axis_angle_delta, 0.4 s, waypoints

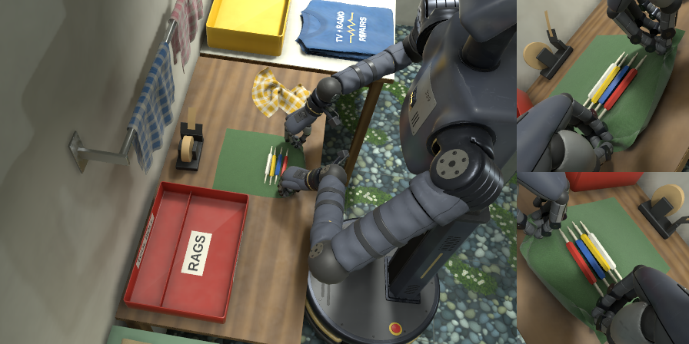R 352 -195 810, -15 0 -99, 92 36 -14, 0, tips 14 47 122, 21 54 125, 4 53 124, -12 48 122, -28 50 109. L 357 -34 794, 3 -2 -100, -87 48 -4, 0, tips 16 -45 121, 20 -58 125, 4 -56 123, -12 -55 122, -28 -57 110. Base. Camera 427 765 2099, 3 -54 -84, -99 -10 3

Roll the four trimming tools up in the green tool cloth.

right position: 0.1 0.0 0.0; gripper: 0.0; thumb: 0.2 1.2 -0.5; index: 0.0 -1.0 -0.4; middle: 0.1 -0.3 -0.2; ring: 0.0 0.0 0.0; little: 0.0 0.0 0.0
left position: 0.3 0.0 -0.2; rotation: 0.82 0.54 0.18 0.4; thumb: 0.4 -2.8 -1.6; index: 0.0 2.0 -0.8; middle: 0.0 0.6 -0.2; ring: 0.0 0.2 0.0; little: 0.0 0.2 0.0
